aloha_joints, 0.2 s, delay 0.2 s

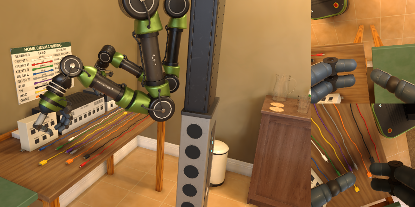R joints -23 -3 123 -22 -91 -139, 443 -97 292, -4 11 -99, -92 38 8, 17, tips 0 -18 129, 12 16 130, -12 16 130. L joints 35 -18 141 -18 -87 -144, 315 401 323, 12 -5 -99, 30 96 -2, 18, tips 0 18 129, 12 -17 131, -12 -17 131. Torso joints 816. Base. Camera -286 1053 726, 32 -89 -33, -94 -34 3
[0.605, -0.321, 2.469, -0.314, -1.527, -2.515, 0.14, 0.000, 0.018, 0.129, 0.012, -0.017, 0.131, -0.012, -0.017, 0.131, -0.400, -0.058, 2.155, -0.376, -1.584, -2.419, 0.14, 0.000, -0.018, 0.129, 0.012, 0.016, 0.130, -0.012, 0.016, 0.130, 0.816, 0.000, 0.000, 0.000]

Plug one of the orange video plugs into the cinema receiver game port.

[0.611, -0.327, 2.475, -0.310, -1.524, -2.519, 0.14, 0.000, 0.018, 0.129, 0.012, -0.017, 0.131, -0.012, -0.017, 0.131, -0.403, -0.064, 2.163, -0.379, -1.585, -2.417, 0.14, 0.000, -0.018, 0.129, 0.012, 0.017, 0.130, -0.012, 0.017, 0.130, 0.816, 0.073, -0.020, 0.196]
